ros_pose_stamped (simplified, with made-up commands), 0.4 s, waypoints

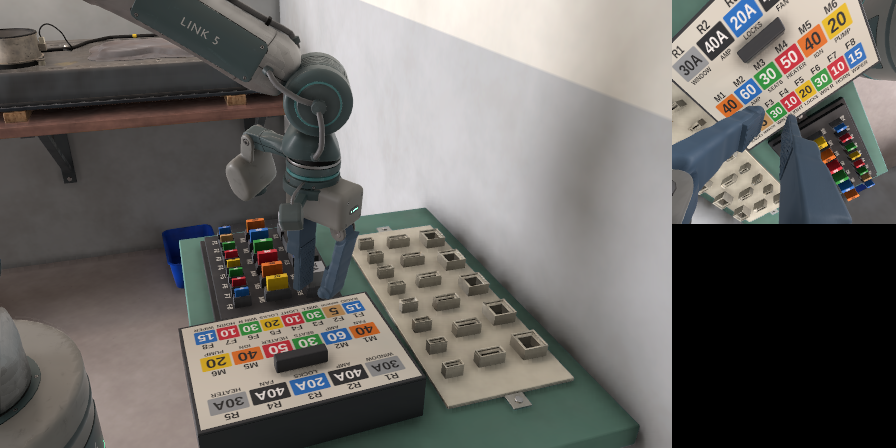R 483 9 917, -6 6 -100, -77 63 8, 26. Base. Camera 450 -644 1336, 10 88 -46, 99 -11 0
pose: {position: {x: 0.4835, y: 0.0091, z: 0.9168}, orientation: {x: 0.426, y: -0.904, z: -0.039, w: 0.015}}
gripper: {position: 0.0258}
base: {forward: 0.0000, left: 0.0000, turn_left: 0.000}

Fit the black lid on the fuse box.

pose: {position: {x: 0.4700, y: -0.0598, z: 0.9085}, orientation: {x: 0.168, y: -0.984, z: -0.065, w: 0.012}}
